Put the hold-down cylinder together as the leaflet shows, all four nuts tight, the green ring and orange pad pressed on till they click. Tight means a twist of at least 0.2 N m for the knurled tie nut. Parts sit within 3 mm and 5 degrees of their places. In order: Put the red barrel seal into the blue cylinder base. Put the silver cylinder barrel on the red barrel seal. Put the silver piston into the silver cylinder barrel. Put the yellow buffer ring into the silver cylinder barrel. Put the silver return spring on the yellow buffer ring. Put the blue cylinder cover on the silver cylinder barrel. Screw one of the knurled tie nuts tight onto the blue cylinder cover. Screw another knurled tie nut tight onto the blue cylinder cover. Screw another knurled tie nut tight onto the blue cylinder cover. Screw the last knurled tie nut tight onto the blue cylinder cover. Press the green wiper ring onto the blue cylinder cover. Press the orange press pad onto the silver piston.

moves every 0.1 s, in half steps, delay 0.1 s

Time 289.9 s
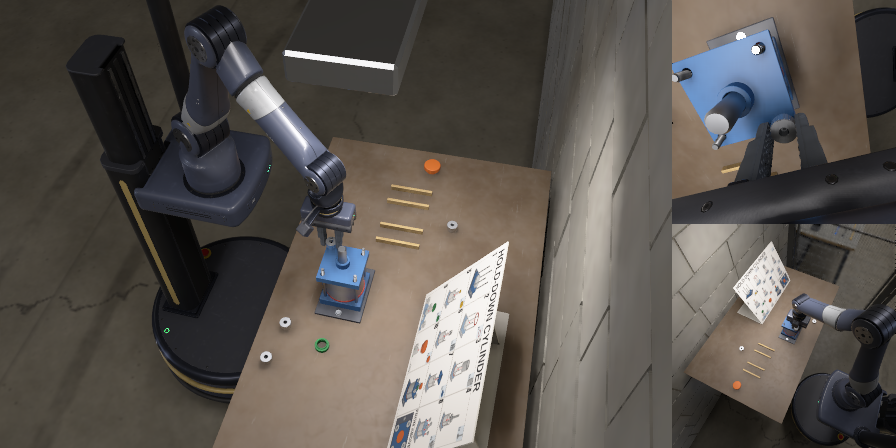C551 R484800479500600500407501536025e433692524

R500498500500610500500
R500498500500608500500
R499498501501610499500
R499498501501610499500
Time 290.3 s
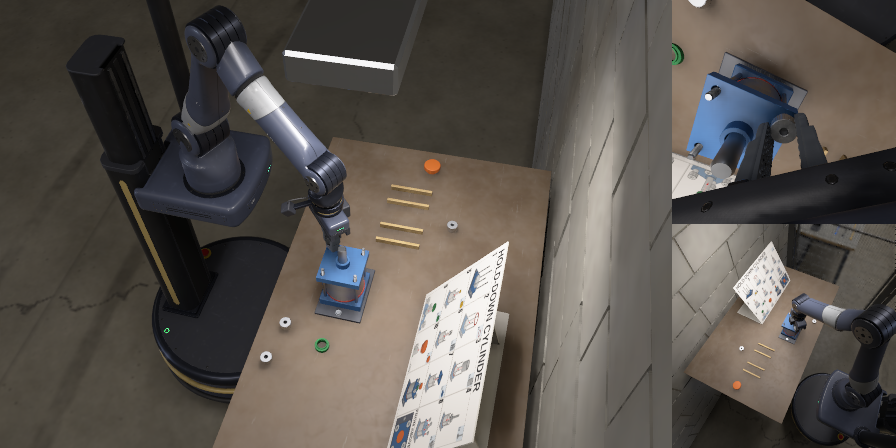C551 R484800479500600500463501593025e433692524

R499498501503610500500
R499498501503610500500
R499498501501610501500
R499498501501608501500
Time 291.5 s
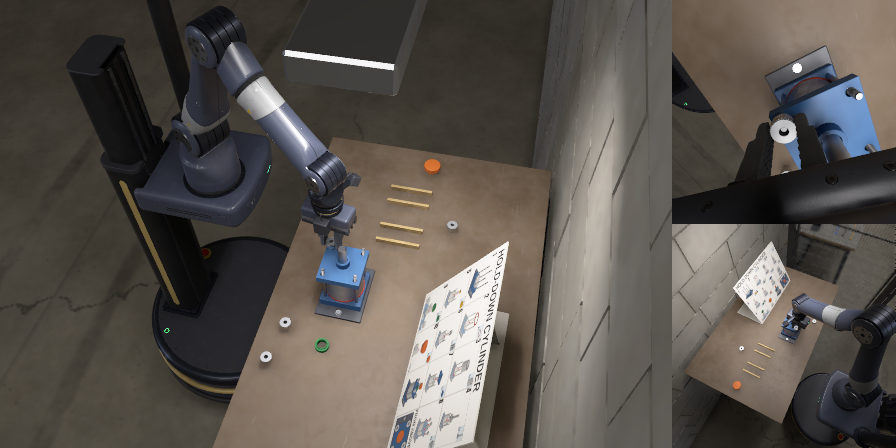C551 R484800479500600500586500450025e433692524

R500498500500610500500
R500498500500612500500
R499498501500606500500
R499500501500496500500
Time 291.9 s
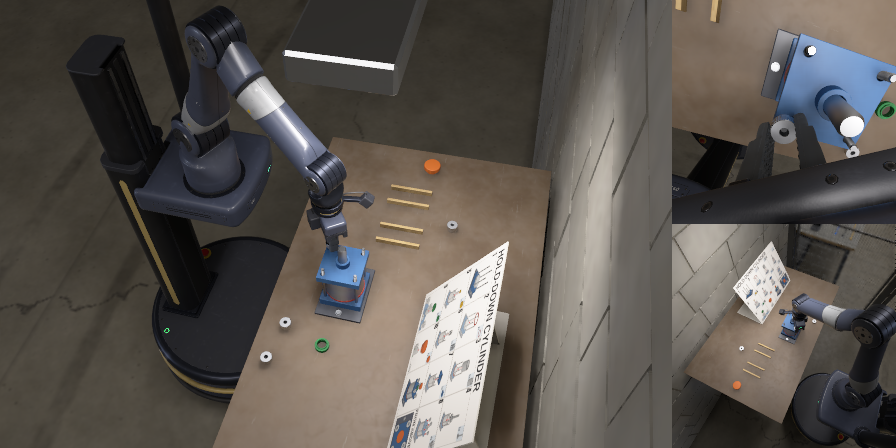C551 R484800479501600500523500403023e433692524

hold
hold
hold
hold
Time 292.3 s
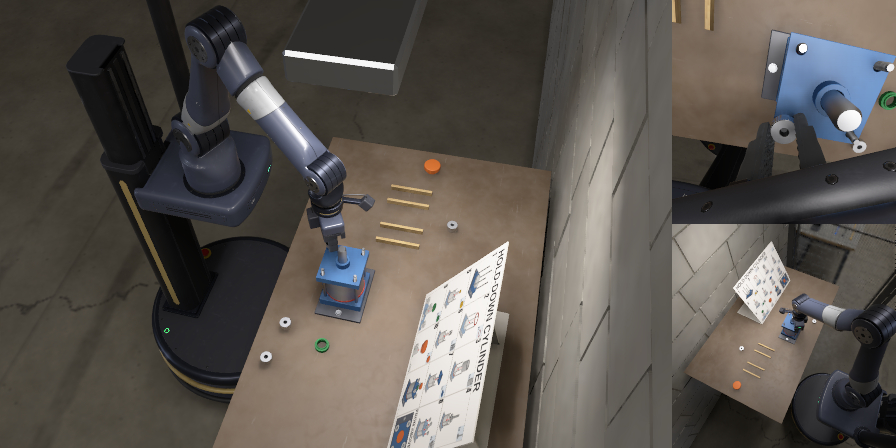C551 R484800479501600500523500403023e433692524

R500500500500498500513
hold
hold
R497498500500498500500
hold
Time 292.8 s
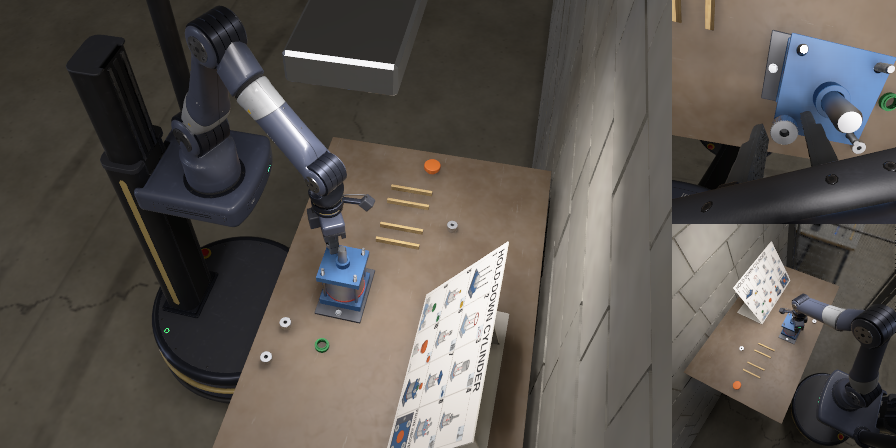C551 R484801479501600500524500403036e433692524

hold
hold
R500484500
R500466500
R499446501
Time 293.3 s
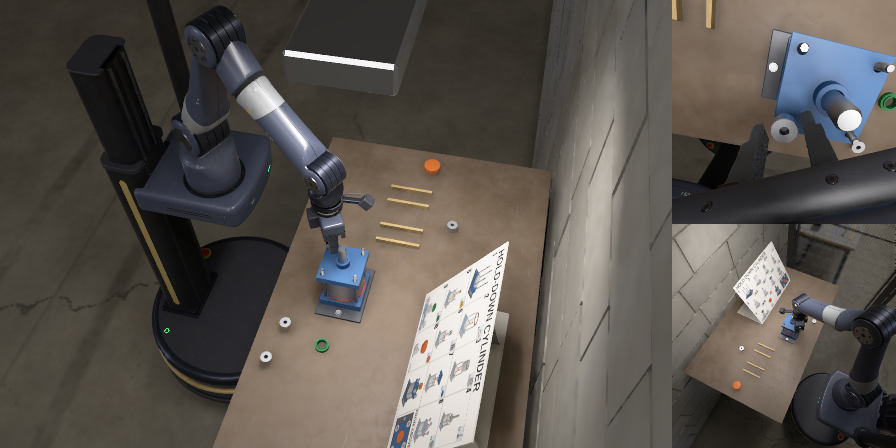C551 R484799479501600500525500403036e433692524

R499440501
R497452497500498500500
R494472492500494500514
R487486481500490500500
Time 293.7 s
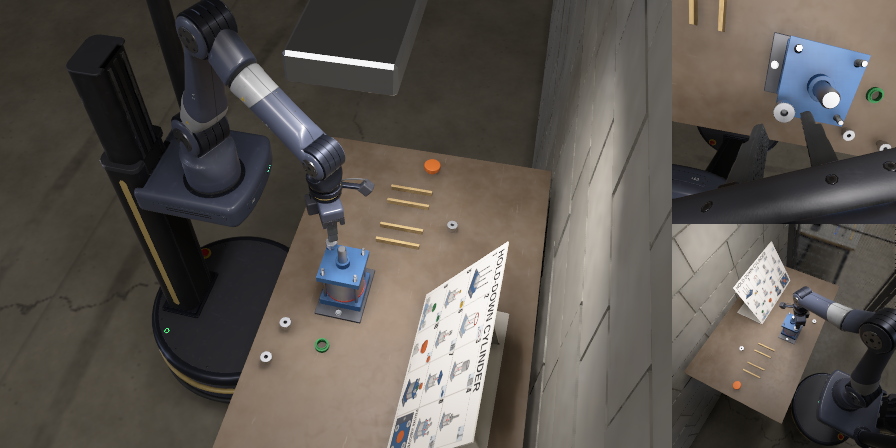C551 R484788479501600499525499403036e429689528

R478494470500488500500
R464506450500478500500
R452518434500468500500
R453526432500464500500
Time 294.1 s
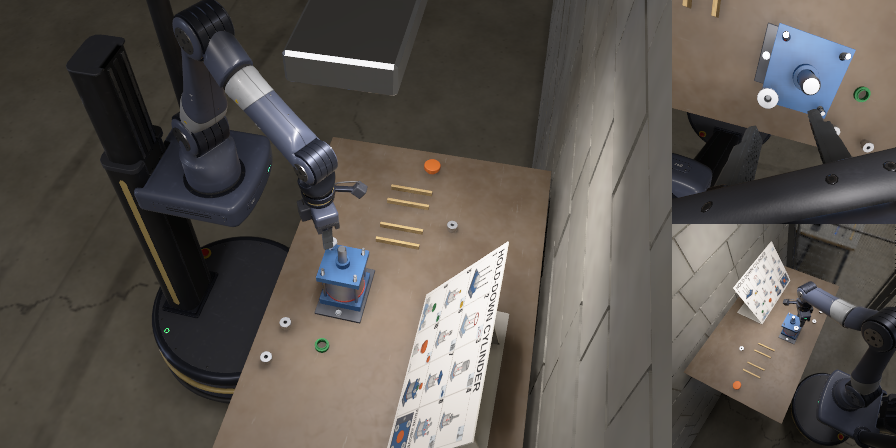C551 R479787472501600500536499407050e427690526

R457528440500462500500
R463528448499462501500
R464528453499462501500
R467528455499462501500
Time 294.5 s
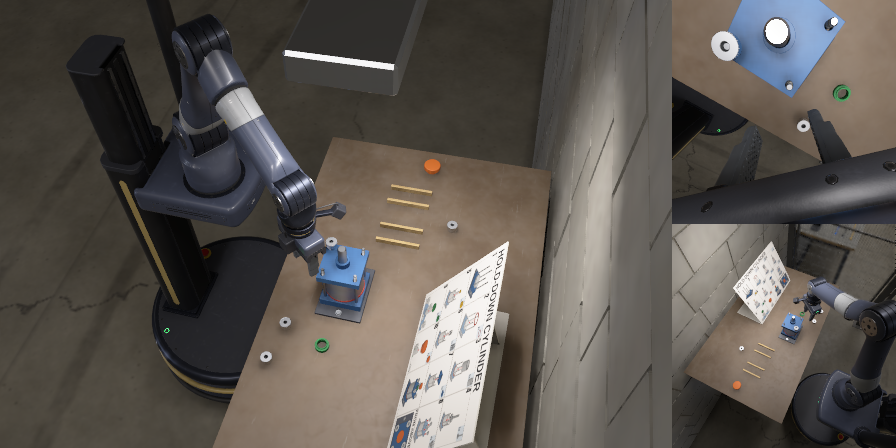C551 R471792460501600500558500418050e427693517

R469526457500462500500
R470526458500462500500
R469528459499462499500
R469530459497462500500
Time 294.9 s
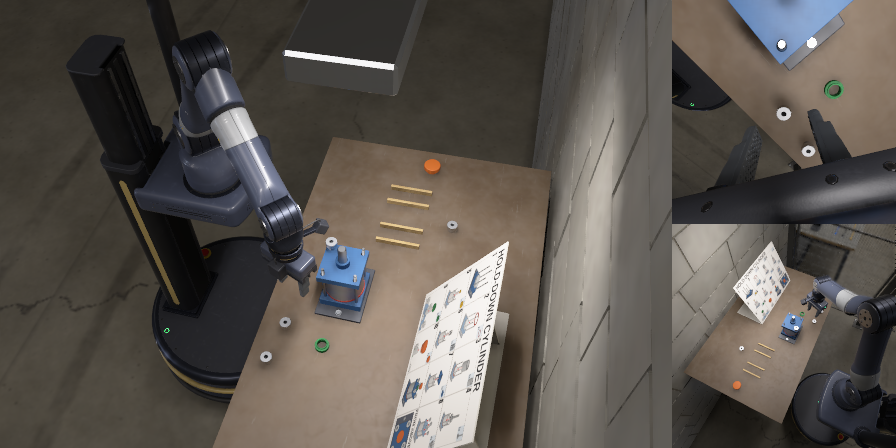C551 R463799449500600501581500441050e427696510

R469530459499462501500
R472530459500462500500
R470532458500462500500
R467536455500462500500
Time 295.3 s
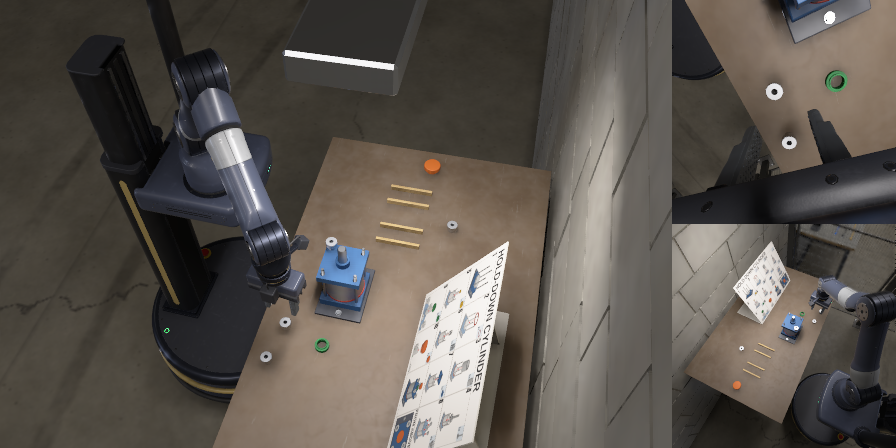C551 R457806439500600500594500467050e427700502

R466540454500462500500
R467540455497466500500
R471538461497470500500
R475534468500476500500
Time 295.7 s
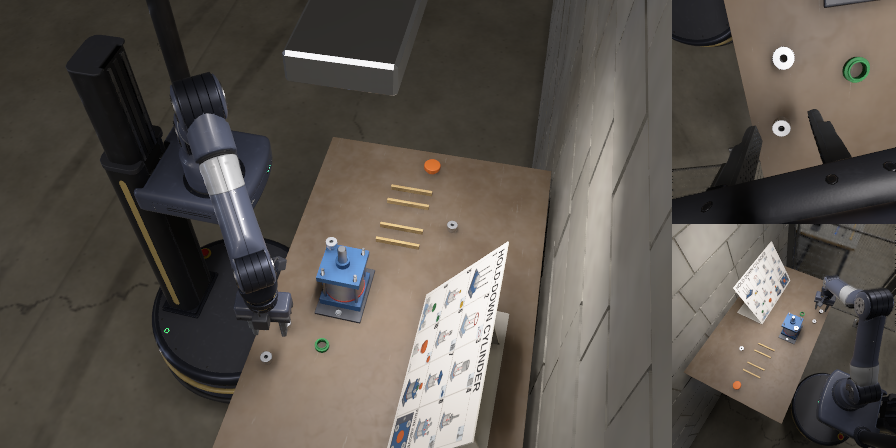C551 R450814429500600500600500494050e426707493

R480528474500484500500
R489516485
hold
hold
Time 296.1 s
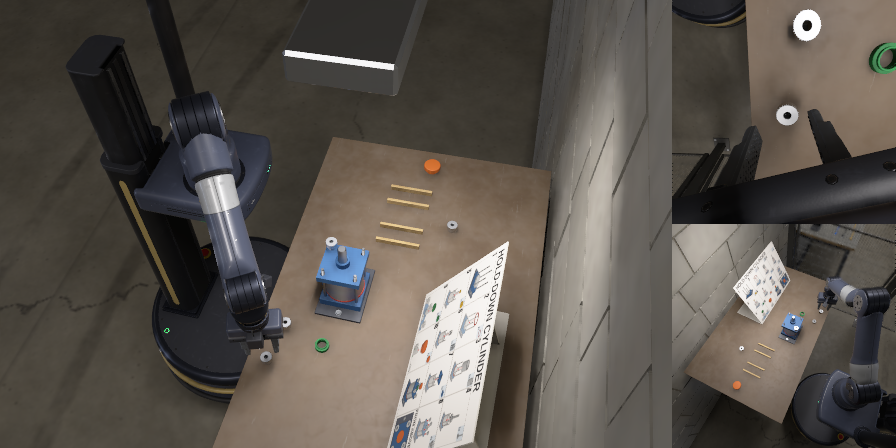C551 R446821423500600500600500507050e425712487

hold
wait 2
R500500503500498500500
hold
hold
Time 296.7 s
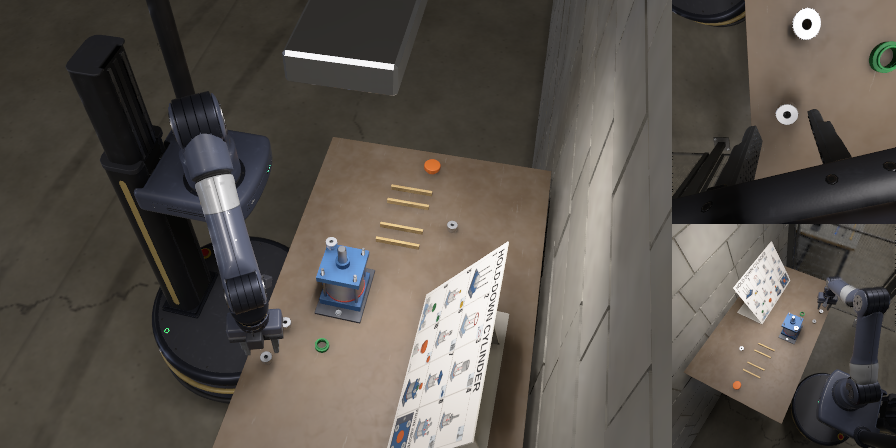C551 R446821423500600500600500507050e425712487

hold
R501508501
R503518500
R503528500
R503532500499502499500
